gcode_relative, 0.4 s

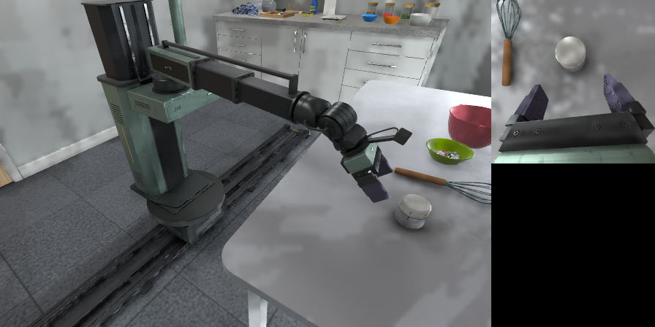R 926 -127 87, 67 10 -73, 16 -99 0, 94. Camera 963 -703 496, -49 65 -58, 81 59 -2

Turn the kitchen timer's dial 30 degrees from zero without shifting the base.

G91 G1 X0.3 Y0.0 Z-20.1
